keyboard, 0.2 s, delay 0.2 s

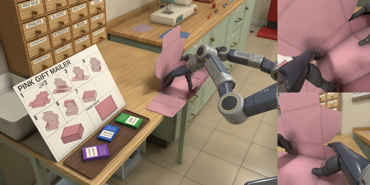R 237 731 1353, -60 64 -48, -79 -38 48, 76, tips 30 6 125, 21 98 125, 4 97 126, -12 92 122, -27 93 108. L 195 720 1177, -1 100 0, 86 1 -50, 96, tips 18 10 123, 21 -100 126, 4 -103 125, -13 -105 121, -28 -103 103. Base. Camera 1554, 0 54 84, 100 0 0

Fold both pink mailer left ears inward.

R> z9 L> x2 thumb 0 -1 0
